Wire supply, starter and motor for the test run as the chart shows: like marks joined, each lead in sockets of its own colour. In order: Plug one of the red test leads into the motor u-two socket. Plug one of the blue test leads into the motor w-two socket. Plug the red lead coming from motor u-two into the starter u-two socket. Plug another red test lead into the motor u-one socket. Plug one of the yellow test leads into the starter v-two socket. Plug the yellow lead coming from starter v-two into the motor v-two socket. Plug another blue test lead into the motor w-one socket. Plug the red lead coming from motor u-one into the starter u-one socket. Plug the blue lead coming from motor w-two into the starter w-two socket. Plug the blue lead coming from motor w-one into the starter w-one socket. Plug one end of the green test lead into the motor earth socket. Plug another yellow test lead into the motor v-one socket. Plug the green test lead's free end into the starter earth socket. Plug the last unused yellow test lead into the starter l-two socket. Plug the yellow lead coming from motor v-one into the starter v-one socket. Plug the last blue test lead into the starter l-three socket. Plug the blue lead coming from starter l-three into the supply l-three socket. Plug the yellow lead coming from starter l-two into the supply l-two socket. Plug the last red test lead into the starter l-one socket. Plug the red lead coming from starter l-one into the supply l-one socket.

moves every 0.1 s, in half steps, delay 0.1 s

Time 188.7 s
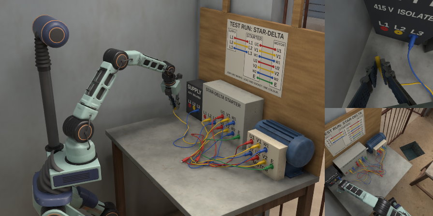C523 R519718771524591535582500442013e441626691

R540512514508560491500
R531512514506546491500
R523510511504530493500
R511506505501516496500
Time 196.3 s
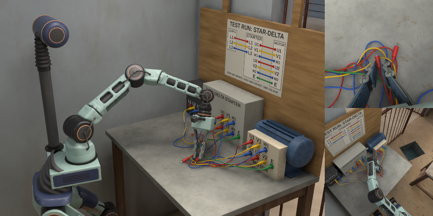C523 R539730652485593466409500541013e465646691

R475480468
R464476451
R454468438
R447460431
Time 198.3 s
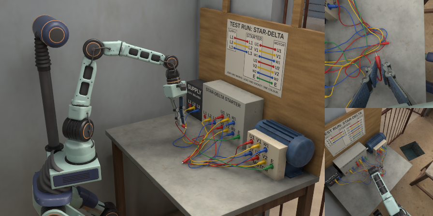C523 R520696675519596481433499426013e423610674

R524518596500452494500
R525522597500452494500
R525524594498452493500
R527528593500452492500
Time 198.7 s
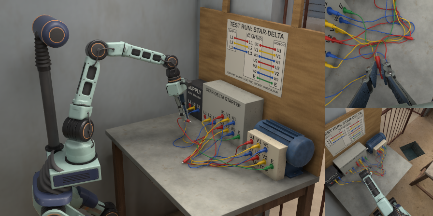C523 R525700694527596487460499408013e425612678

R527532593501452490500
R528534594501452487500
R527536593501452487500
R527540590503452489500
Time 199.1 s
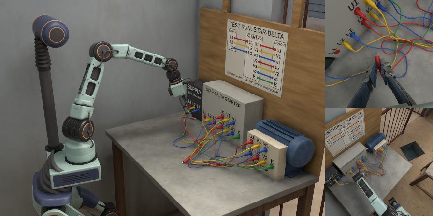C523 R531706714536593498495499400013e428616684

R527544587504450487500
R525544580505452486500
R524540568507456487500
R519532549507466490500
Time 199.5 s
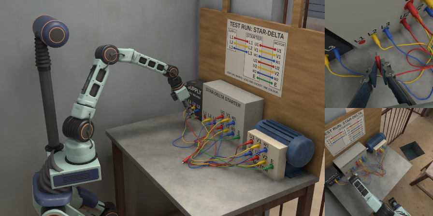C523 R538717735543589515536499407013e437621687

R515522531506476494500
R507512515504488496500
R504504504501496499500
hold
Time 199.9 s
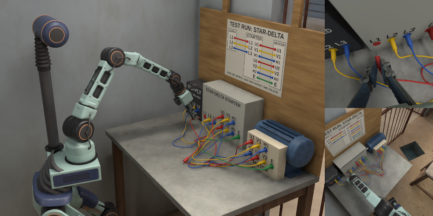C523 R540721741544587524549500413013e441622686

hold
hold
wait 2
R503500500
R518500501
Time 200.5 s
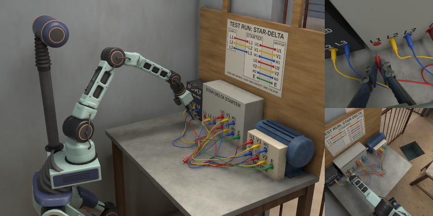C523 R541721741543587524549500413013e441622686

R533500501
R531500505501500501500
R518500507
R514500508
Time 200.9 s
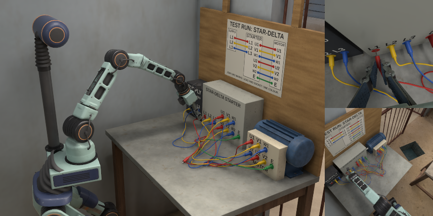C523 R547721742543587525549500413013e446625687

R513500510
R517498511501502499500
R521498512501500496500
R521496512503500494500
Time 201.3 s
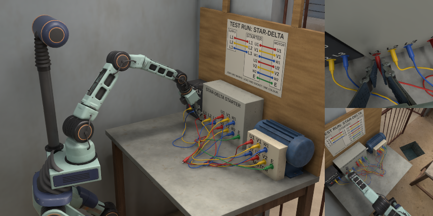C523 R548721743542587524549500413013e447628688

R524494515
R524496515
R514498508
R507500504
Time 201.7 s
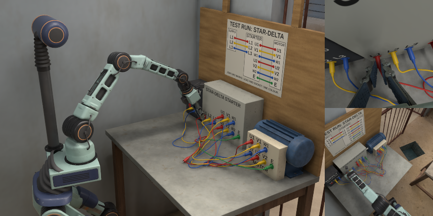C523 R550721744543587524549500413013e448628689

R497502500501500499500e490496502
R496502499
hold
hold
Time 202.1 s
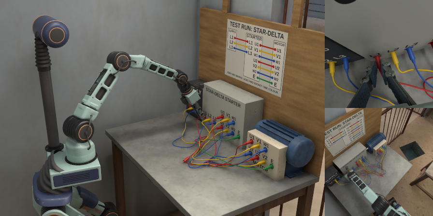C523 R550721744544587525549500413013e447628689

R499502499499498501517
R499498499
R494482494
R488464486500504500500
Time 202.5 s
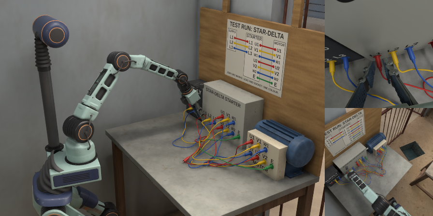C523 R549720743543587524549500413030e447628689

R483454469497522506500
R478450454495544511500
R478454439495558514500
R479460427495564517500
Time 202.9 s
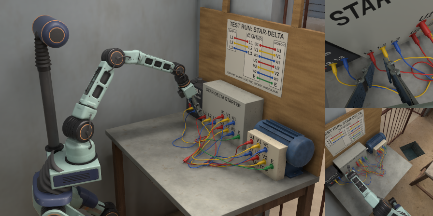C523 R544709734542590511523501403030e439624690

R482468418497568517500
R482478415499568516500
R482484413502566516500
R480490411502566516500
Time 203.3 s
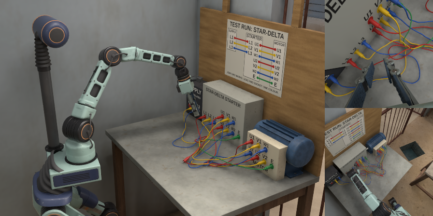C523 R541704718533594494480501402030e437623691

R480494406502566513500
R480498408503566508500
R480502408504566507500
R482506410504566507500e507502498
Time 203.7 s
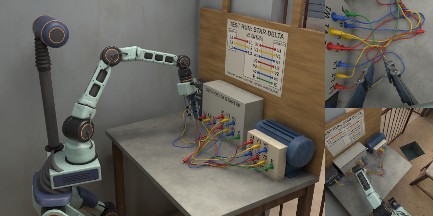C523 R536703696518597484431501428030e438622688

R483512408503566506500
R483514414500566503500
R482518413499566501500
R483524417499566501500
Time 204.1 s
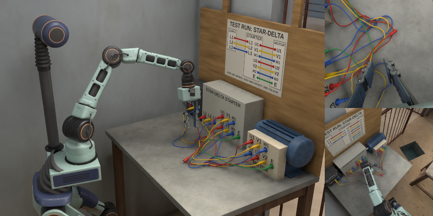C523 R532705679508598480407500465030e440623688

R483530420497568500500
R486532425496568499500
R486536434494570500500
R488540438494572503500
